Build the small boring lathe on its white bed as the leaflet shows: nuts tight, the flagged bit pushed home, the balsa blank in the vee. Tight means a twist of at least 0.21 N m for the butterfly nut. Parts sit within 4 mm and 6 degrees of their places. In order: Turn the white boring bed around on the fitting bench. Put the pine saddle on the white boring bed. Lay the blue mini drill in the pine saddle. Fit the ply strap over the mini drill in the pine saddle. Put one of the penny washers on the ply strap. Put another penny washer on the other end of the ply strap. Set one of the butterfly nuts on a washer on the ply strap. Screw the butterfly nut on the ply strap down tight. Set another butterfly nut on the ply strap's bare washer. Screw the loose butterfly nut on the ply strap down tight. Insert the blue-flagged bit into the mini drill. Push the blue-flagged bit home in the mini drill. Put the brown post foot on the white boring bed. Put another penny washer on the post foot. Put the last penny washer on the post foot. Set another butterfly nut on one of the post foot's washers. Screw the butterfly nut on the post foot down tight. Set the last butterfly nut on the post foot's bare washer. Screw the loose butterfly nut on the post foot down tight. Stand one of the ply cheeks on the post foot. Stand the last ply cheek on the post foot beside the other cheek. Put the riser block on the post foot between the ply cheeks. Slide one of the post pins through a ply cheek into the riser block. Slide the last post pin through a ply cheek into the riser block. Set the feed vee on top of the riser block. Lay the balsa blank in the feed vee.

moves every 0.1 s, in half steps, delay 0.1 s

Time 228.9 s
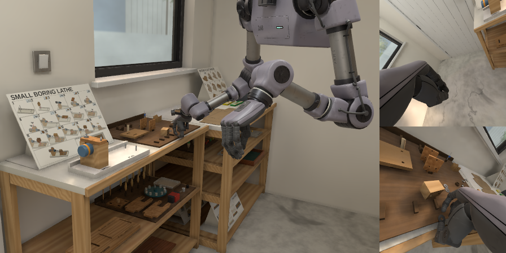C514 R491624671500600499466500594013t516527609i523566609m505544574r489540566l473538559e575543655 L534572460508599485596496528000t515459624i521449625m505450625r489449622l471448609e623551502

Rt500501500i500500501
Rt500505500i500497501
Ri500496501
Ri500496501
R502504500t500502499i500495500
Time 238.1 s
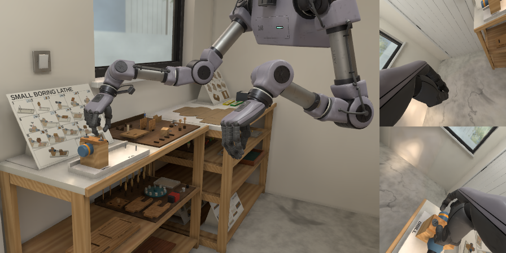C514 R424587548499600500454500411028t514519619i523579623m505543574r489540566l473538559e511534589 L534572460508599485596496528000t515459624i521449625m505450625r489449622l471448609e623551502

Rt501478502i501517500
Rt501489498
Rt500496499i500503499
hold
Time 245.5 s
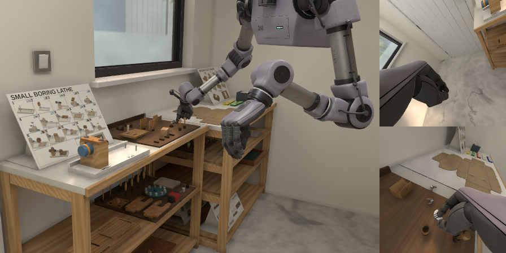C514 R488616720464593500537514592000t514539624i521555625m505544565r488542558l472539552e563522681 L534572460508599485596496528000t515459624i521449625m505450625r489449622l471448609e623551502

R490458477514480499500
R481458455524470498500
R468470432528464498500t503506499i500493498r500501499
R460482412528462498500t503508498i499492497m500501499
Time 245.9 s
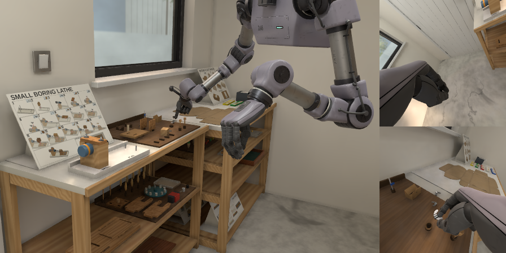C514 R485607714465593506521502598000t514539624i521555625m505544564r488542558l472539552e565518685 L534573460508599486596496528000t515459624i521449625m505450625r489449622l471448609e623551502

R458486409528462498500t503509497i499490496r500501499l500501499
R458486407530460498500t502511496i499489495r500500499
R458486409530460498500t503513495i499488495m500500499
R458486407530460500500t503515495i499487495r500500499
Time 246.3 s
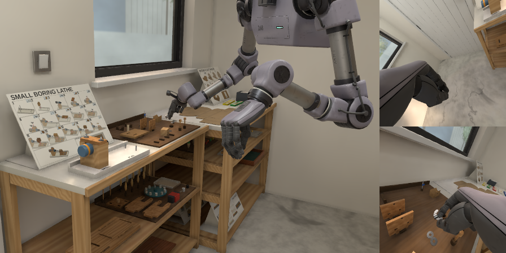C514 R477604695464592515493481598000t514539624i521554625m505545564r488543556l472540551e570530674 L534572460508599485596496528000t515459624i521449625m505450625r489449622l471448609e623551502

R458486407530462500500t504514495
R460486408528462498500i499487494
R463486416526464498500
R467488428524468498500
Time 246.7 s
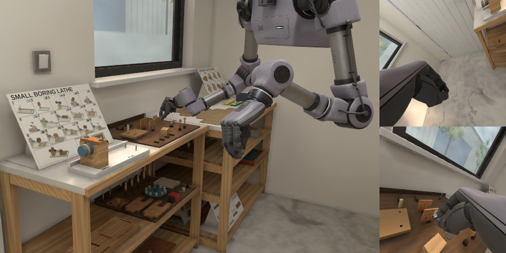C514 R468600677460588524467462586000t514540624i521554625m505545563r488543556l472540551e571541660 L534572460508599485596496528000t515459624i521449625m505450625r489449622l471448609e623551502

R474492442518474499500
R481496459512482499500
R491498481506490502500
Rt504509497i499491496
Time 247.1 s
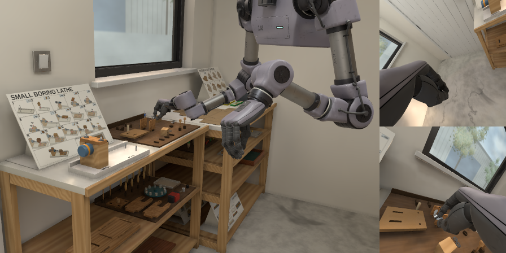C514 R463599666457586528454452575000t514540624i521554625m505545563r488543556l472540551e571545652 L534572460508599485596496528000t515459624i521449625m505450625r489449622l471448609e623551502

R502500502t504504499i500495498
Rr500500501
Rm500500501
Rt501506498l500500501 B501501500
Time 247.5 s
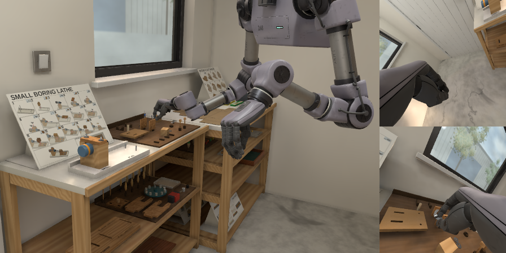C514 R463599666456585528454452574000t516538624i521555625m505545563r488543556l472540551e572545652 L534572460508599485596496528000t515459624i521449625m505450625r489449622l471448609e623551502

B505505500
B513513500
B523522500
B533531501
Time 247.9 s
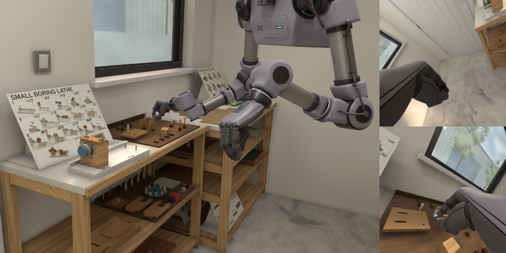C514 R461599662456585528454452574000t515538624i521555625m505545564r488543557l472540552e570545649 L532573456508599486596496528000t515459624i521449625m505450625r489449622l471448609e622551499

B540538501
B545543501
B547545500
B547545500
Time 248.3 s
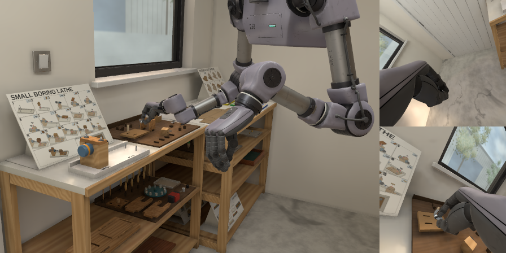C514 R450599641456585527453452574000t515538624i521555625m505545564r488543557l472540552e560545630 L521572435508599485596496528000t515459624i521449625m505450625r489449622l471448609e612551480

B545543500
B540539501
B533532501
B524524500
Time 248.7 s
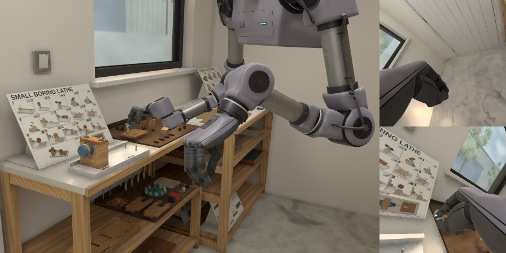C514 R438599618456585527453452574000t515538624i521555625m505545564r488543557l472540552e548545607 L510572412508599485596496528000t515459624i521449625m505450625r489449622l471448609e600551457

B515514500
hold
hold
hold
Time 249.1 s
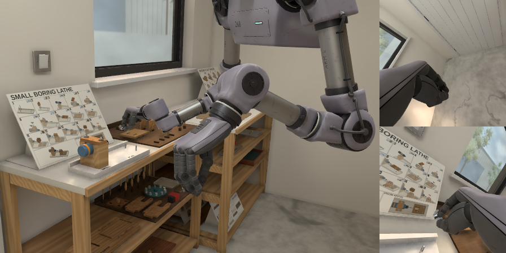C514 R435599611456585527453452574000t515538624i521555625m505545564r488543557l472540552e544545597 L506572406508599486596496528000t515459624i521449625m505450625r489449622l471448609e596551447

hold
hold
hold
R491494479510494499500
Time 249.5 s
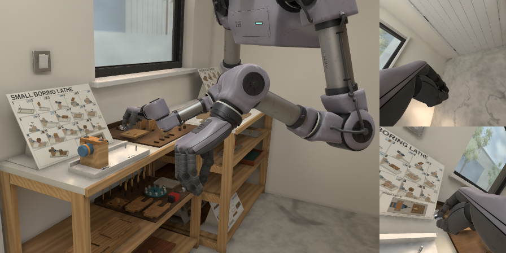C514 R435599612456585527453452574000t515538624i521555625m505545564r488543557l472540552e544545598 L507572406508599486596496528000t515459624i521449625m505450625r489449622l471448609e596551448

R481488453522486501500
R471484426534478502500
R466480412542472501500t502507498
R462476402548470501500t502508497i500492497
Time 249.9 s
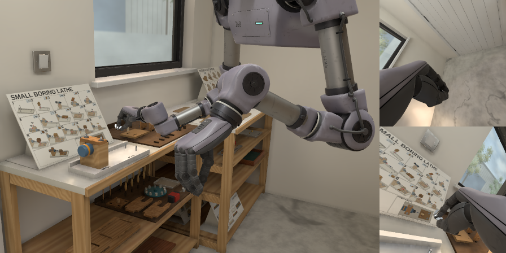C514 R431596601452579537446439558000t515538624i521555625m505545564r488543557l472540552e543548591 L507573406508599485596496528000t515459624i521449625m505450625r489449622l471448609e596551448

R460476402548470501500t502510497i499491497l500500499
R460478404548468501500t502511496i499489496m500500499r500500499
R460478402548468501500t502512496i499488495
R462478400548468501500t503514495i499486494
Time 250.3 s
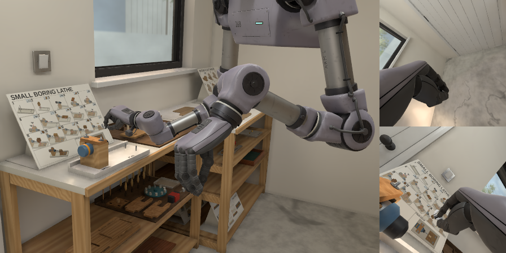C514 R422590581442563552437425520000t514539624i521555625m505545563r488543556l472540551e539553579 L507572406508599485596496528000t515459624i521449625m505450625r489449622l471448609e596551448

R462478406546468501500
R465480416542470499500
R469486430538474498500
R481500453529482490500
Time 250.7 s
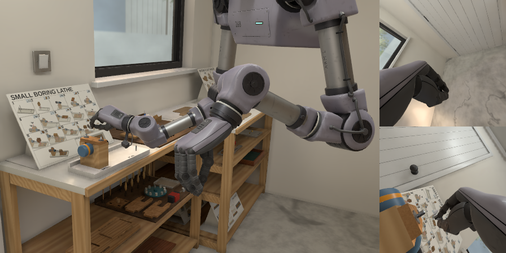C514 R414585562430545556437425482000t513539624i521554625m505545563r488543556l472540551e533554572 L507572406508599485596496528000t515459624i521449625m505450625r489449622l471448609e596551448

R491514479519490485500
R497512492509496489500t504512496i499489495
Rt504507498i499494498
Rt504505498i499495498
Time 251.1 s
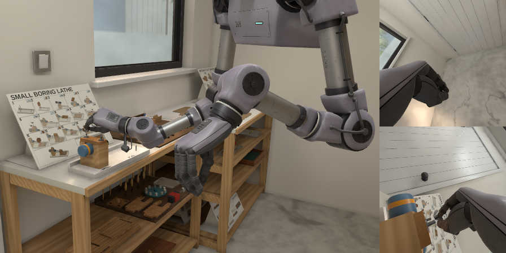C514 R412586557430543558433433469000t513539624i521554625m505545563r488543556l472540551e531554570 L507572406508599485596496528000t515459624i521449625m505450625r489449622l471448609e596551448

Rm500500501r500500501
Rl500500501
Rt502506499
R500500502
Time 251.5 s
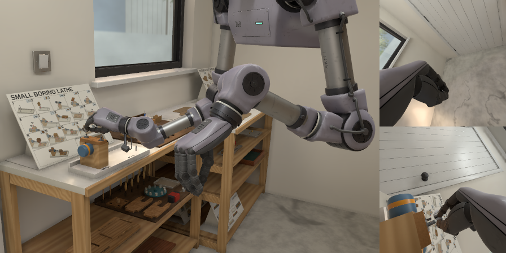C514 R412586557430543557433432469000t515538624i521555625m505545564r488543557l472540552e531554570 L507572406508599486596496528000t515459624i521449625m505450625r489449622l471448609e596551448

hold
R500500502
hold
hold
R500502500
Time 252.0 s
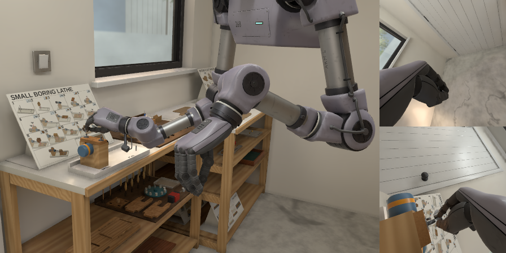C514 R412586558430543557433432469000t515538624i521555625m505545564r488543557l472540552e531554570 L507572406508599486596496528000t515459624i521449625m505450625r489449622l471448609e596551448

R500504500502500498500
R500508500
R500508500
R500510500
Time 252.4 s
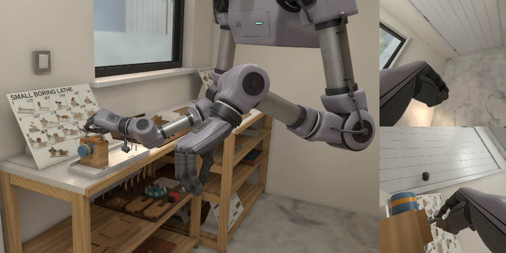C514 R412588558431543558432433468000t515538624i521555625m505545564r488543557l472540552e531554570 L507572406508599485596496528000t515459624i521449625m505450625r489449622l471448609e596551448

R500510500
R500508500
R500508500
R500508500
